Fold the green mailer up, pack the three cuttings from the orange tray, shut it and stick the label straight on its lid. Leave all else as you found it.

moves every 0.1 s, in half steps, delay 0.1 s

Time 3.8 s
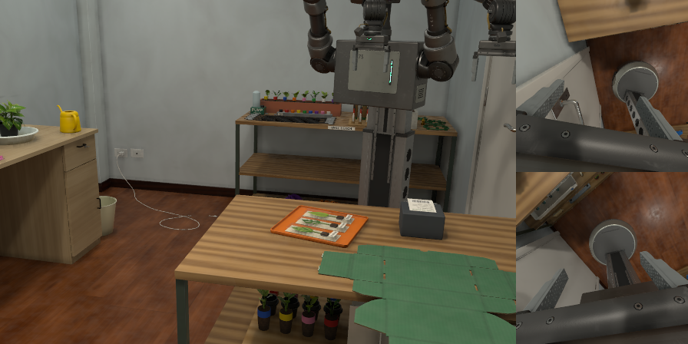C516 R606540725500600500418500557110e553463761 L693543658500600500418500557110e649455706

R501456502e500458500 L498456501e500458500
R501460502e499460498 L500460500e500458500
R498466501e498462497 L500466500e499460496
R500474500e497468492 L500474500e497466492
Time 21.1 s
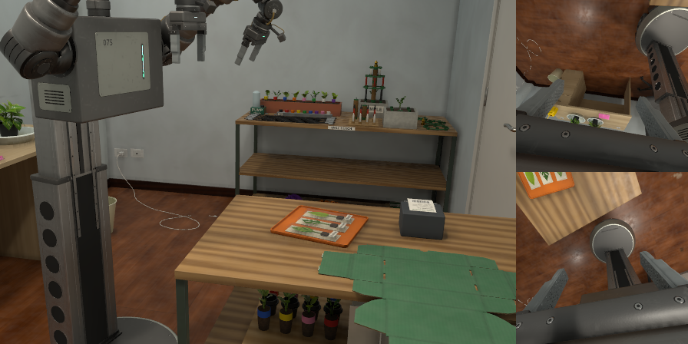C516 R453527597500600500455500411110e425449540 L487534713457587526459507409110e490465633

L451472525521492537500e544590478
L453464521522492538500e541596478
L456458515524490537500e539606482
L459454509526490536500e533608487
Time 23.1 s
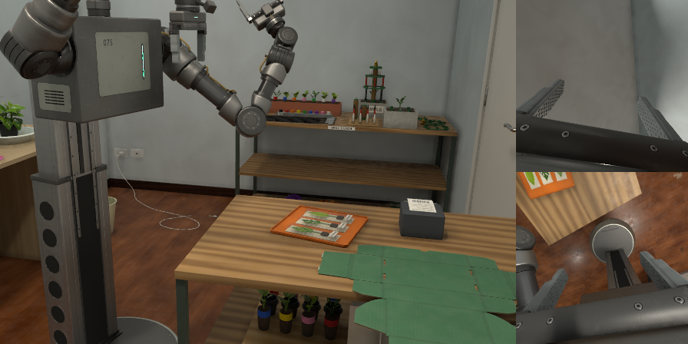C516 R453527597500600500455500411110e425449540 L498472705452420537413548490110e493582662

L627556342566524565500e413570604
L620596335566524568500e411558603
L612636325567524569500e408546603
L601684311572526576500e409532602
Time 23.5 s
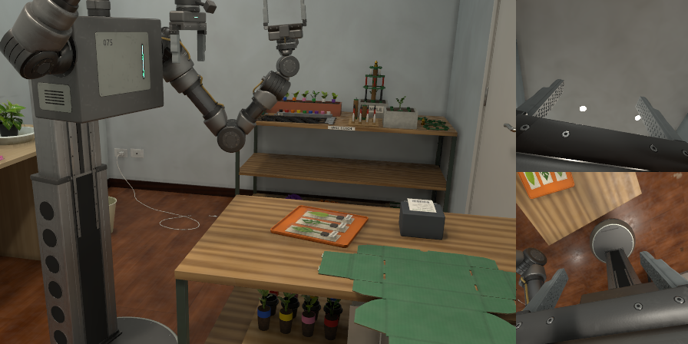C516 R453527597500600500455500411110e425449540 L524483673497400497402502519110e476597681

L588744281582534588500
L557778265585538596500
L520770276581534587500
L489734305574528572500e499498506
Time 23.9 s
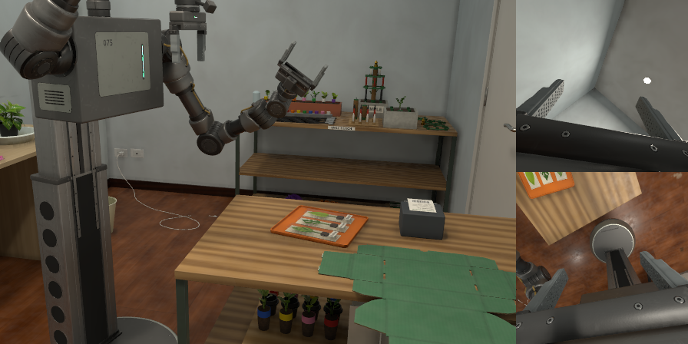C516 R453527597500600500455500411110e425449540 L541529629543430443426436522110e459602699

L469704334571524558500e517496486
L454678361568522548500e529494475
L445660388568518538500e535492470
L442644413565514528500e538492468
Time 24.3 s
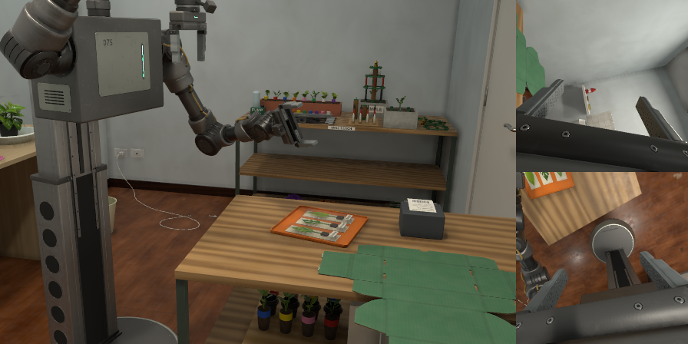C516 R453527597500600500455500411110e425449540 L535574594548489413463407492110e460602697

L441632434566514519500e540490466
L443620456564512513500
L447608475563510506500
L454596493558508500500
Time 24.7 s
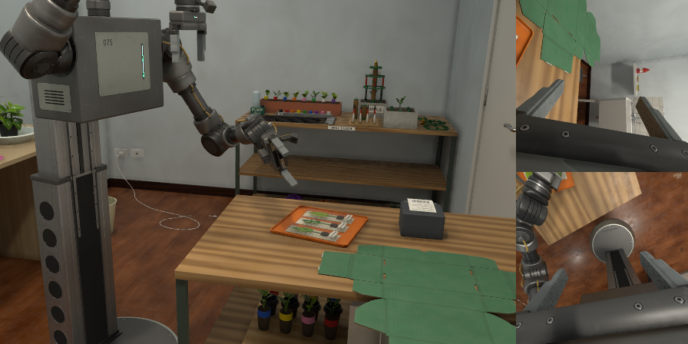C516 R453527597500600500455500411110e425449540 L523602579539536415474416453110e466601690

L461584505556508497500
L470572516552508492500
L480558520549506487500
L489548524544506485500
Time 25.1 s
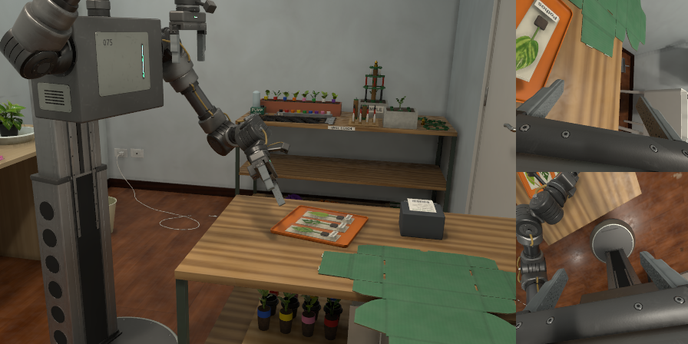C516 R453527597500600500455500411110e425449540 L514620580536566434469441425110e472599684

L493538526542504485500
L498528527536504484500e521488478
L501520524532504482500e521488481
L506512523528504483500e516490482
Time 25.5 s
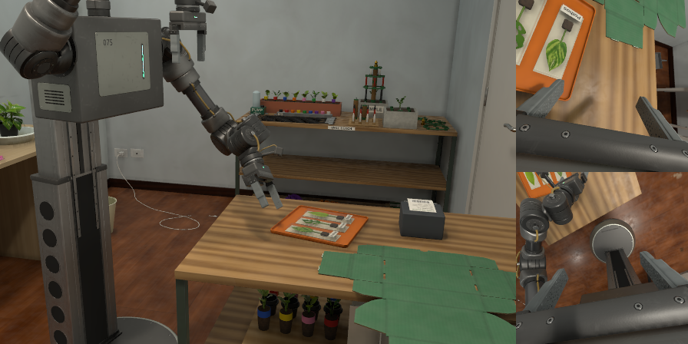C516 R453527597500600500455500411110e425449540 L513628585542578454461470413110e476597679

L506508521523504484500e509492483
L506506518520504487500e509494485
L507504515519502488500e507496487
L506500511514502489500e506496488
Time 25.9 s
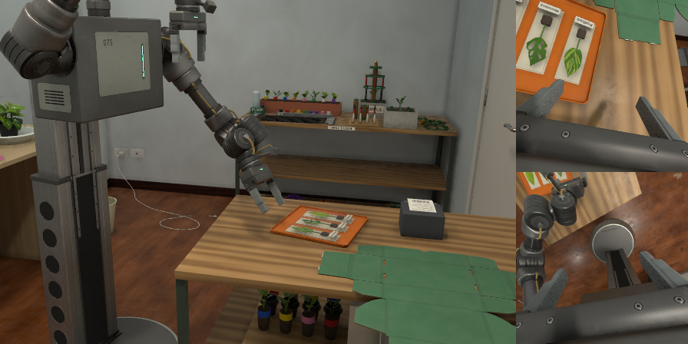C516 R453527597500600500455500411110e425449540 L514630590550580466456490411110e479595677

L503500508509502493500
L504500505505500496500
hold
L501500502502500499500
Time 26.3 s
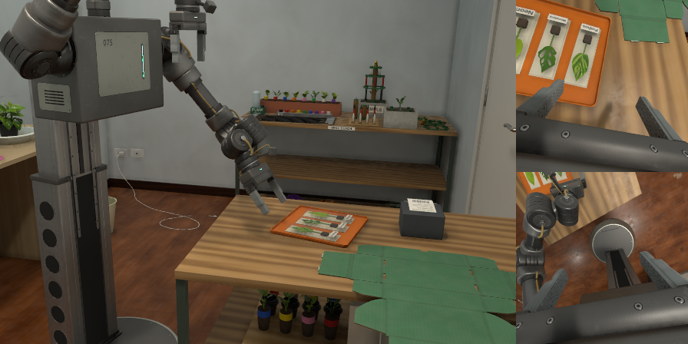C516 R453527597500600500455500411110e425449540 L515630591555579472455499411110e480595675

hold
hold
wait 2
R505500503503504500500
R515500509507510499500
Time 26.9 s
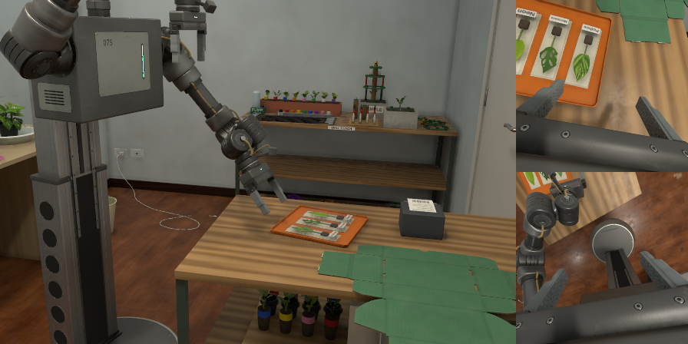C516 R453527597500600500455500411110e425449540 L515630592555579472455500411110e480595675

R526502517512518499500
R539502523519526498500
R549502527524534499500
R562502530528542501500
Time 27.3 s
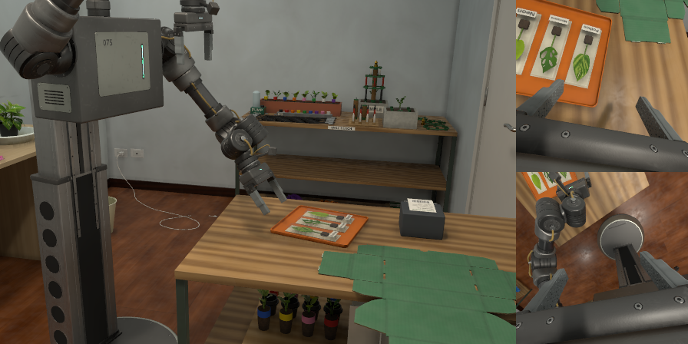C516 R458528600501600508445507417110e428452538 L515630592555579472455500411110e480595675

R573504532532550502500
R587504533537560504500
R602504529540568509500
R616508521545576513500
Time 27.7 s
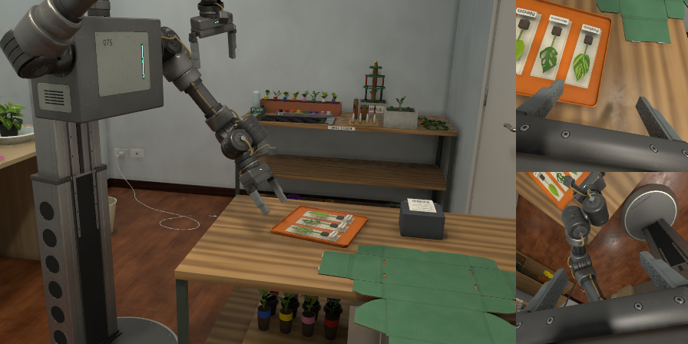C516 R472528607506596529420522445110e435462532 L515630592555579472455500411110e480595675

R629516508549586517500
R641526491551592523500e538594460
R649538472555600531500e536600464
R655556452557606537500e532614462
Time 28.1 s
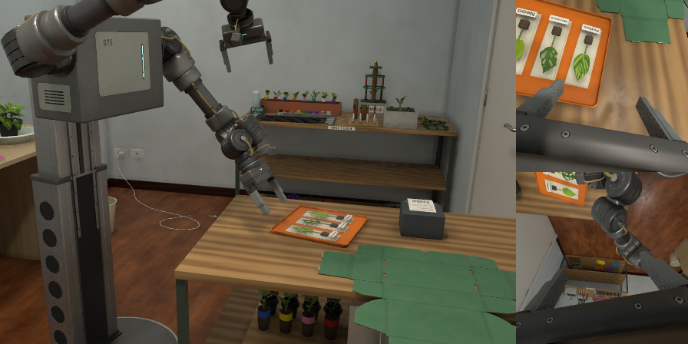C516 R498531609519583552402518507110e444480525 L515630592555579472455500411110e480595675

R658578429558612541500e527628463
R654602407559616546500e521632471
R633614398560614547500e510630474
R607616406564610546500e504630476
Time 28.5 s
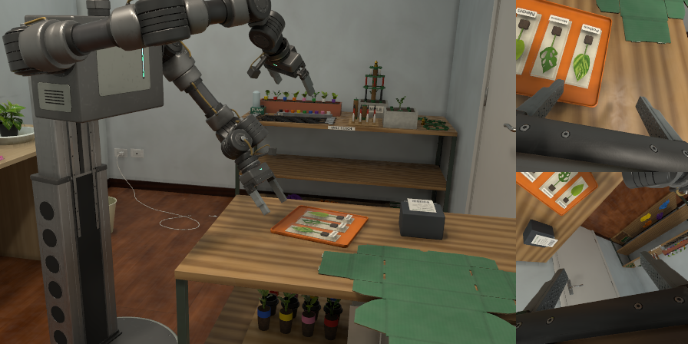C516 R530546596541569560437475573110e450504519 L515630592555579472455500411110e480594675

R583602425567604544500e496622485
R565584444571598538500e490610490
R553572454573594534500e486604496
R543566454574590533500e480598498
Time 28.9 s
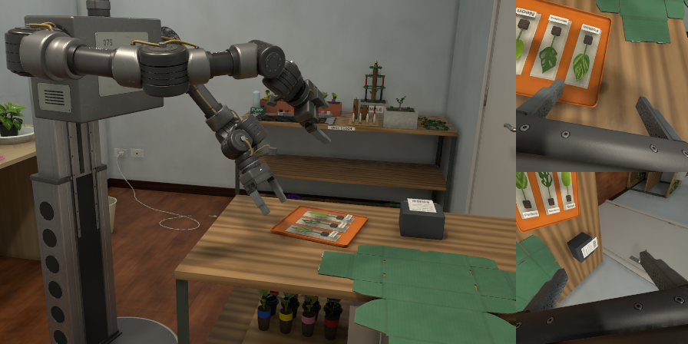C516 R549568579563559551511429569110e450529516 L515630592555579472455500411110e480595675

R533568448577590534500e478594502
R524574440577588531500e475592504
R515582435576586529500e472588507
R504584431572584527500e471580508
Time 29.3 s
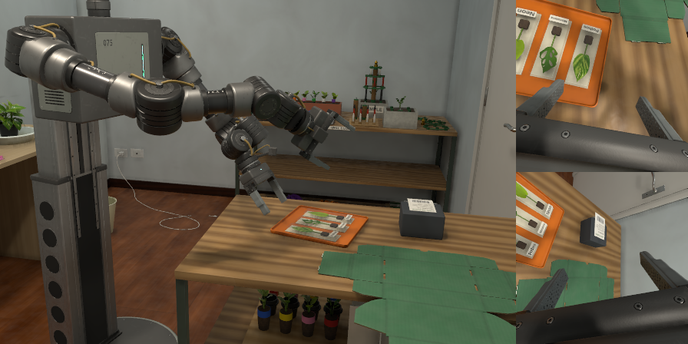C516 R556583569578552535555417501110e446548517 L515631592555579472455500411110e480595675

R494588431569580527500e469576509
R484592431565578525500e467572510
R477592432560574521500e467564510
R472586438553570519500e467556510
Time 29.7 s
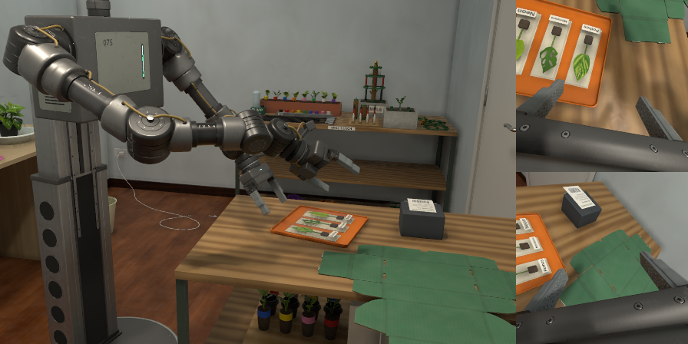C516 R556601554582555515549445432110e439564518 L515631592555579472455500411110e480595675

R467582445548564516500e470550511
R463578450542558515500e472546509
R464570454535552513500e473538508
R466560463529544511500e479532509
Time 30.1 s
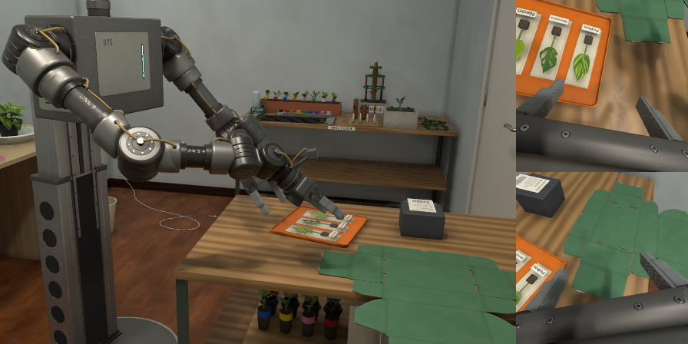C516 R549618542578563499514480403110e433575520 L515630592555579472455500411110e480594675

R471548472522536508500e482524506
R476536479517528505500e487518505
R483524488511518504500
R491512492507510502500
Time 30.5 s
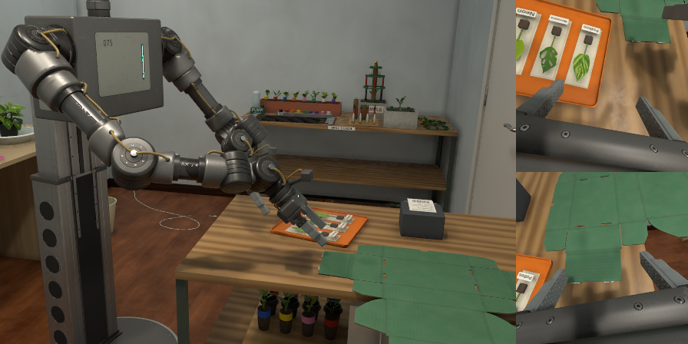C516 R543629536572569490488498401110e429580522 L515630592555579472455500411110e480595675

hold
R500502500
hold
hold
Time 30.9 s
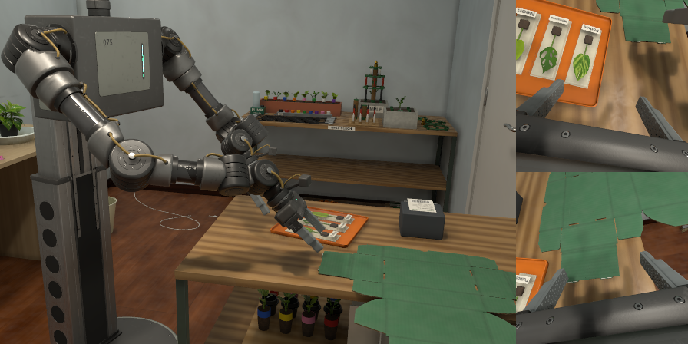C516 R542631535571570489483501401110e428581522 L515630592555579472455500411110e480594675

R502508499497500500460 L514506486500500500460
R504516499497500500460 L529514472499500498460
R506524498500500500460 L541518468499500498460
R508524497500498500460 L539518469499500498460
